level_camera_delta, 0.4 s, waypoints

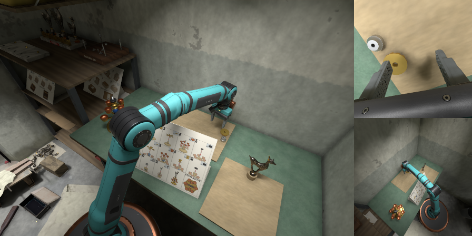R 265 710 745, -3 100 -2, -72 -1 69, 70. Camera 805, 2 67 74, 100 -2 0

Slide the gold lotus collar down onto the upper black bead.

R558539488503496497500
